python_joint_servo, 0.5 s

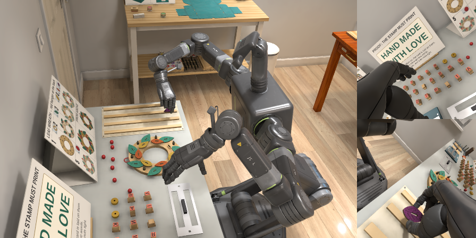R joints 113 72 -101 114 131 -74 -70, 371 -240 888, -1 5 -100, -27 96 5, 15, tips 15 25 125, 15 66 125, 6 43 69, -10 41 62, -21 40 56. L joints 119 76 -62 109 89 -101 32, 424 383 1110, 3 0 -100, -100 0 -3, 96, tips 15 12 123, 21 -106 124, 4 -106 125, -13 -107 122, -28 -104 102. Torso joints 183. Base. Camera 597 1098 1898, -16 -77 -62, -98 17 3
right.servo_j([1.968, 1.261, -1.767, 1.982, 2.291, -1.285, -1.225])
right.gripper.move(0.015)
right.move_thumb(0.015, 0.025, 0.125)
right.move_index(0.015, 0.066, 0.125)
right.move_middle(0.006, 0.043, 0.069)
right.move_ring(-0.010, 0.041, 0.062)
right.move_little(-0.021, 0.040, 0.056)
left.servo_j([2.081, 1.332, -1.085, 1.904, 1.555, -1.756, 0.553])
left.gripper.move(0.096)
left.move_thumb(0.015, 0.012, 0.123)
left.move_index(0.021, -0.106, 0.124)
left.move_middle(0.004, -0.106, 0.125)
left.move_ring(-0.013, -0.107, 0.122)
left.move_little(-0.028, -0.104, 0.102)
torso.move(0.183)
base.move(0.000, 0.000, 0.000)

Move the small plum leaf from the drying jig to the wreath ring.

right.servo_j([1.889, 0.725, -1.722, 1.724, 2.393, -1.547, -1.647])
right.gripper.move(0.000)
right.move_thumb(0.016, 0.029, 0.124)
right.move_index(0.016, 0.062, 0.125)
right.move_middle(0.006, 0.043, 0.070)
right.move_ring(-0.010, 0.041, 0.063)
left.servo_j([2.079, 1.335, -1.086, 1.906, 1.556, -1.753, 0.553])
